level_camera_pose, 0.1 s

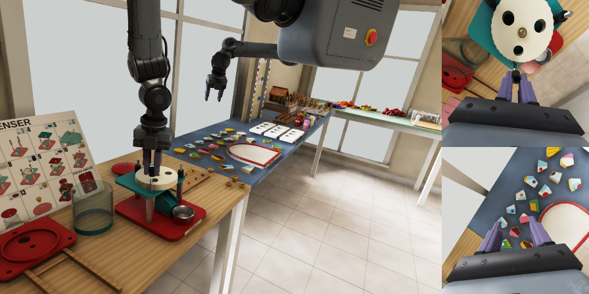R -8 270 1430, -10 93 36, 96 0 27, 57. L -151 355 709, 0 100 0, 100 0 1, 17. Base. Camera 550, 4 35 94, 99 -12 0
R498567608490593536596500527057 L462589427500600500600500501017 B500500500

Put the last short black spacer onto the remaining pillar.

L462590427500600500600500501008
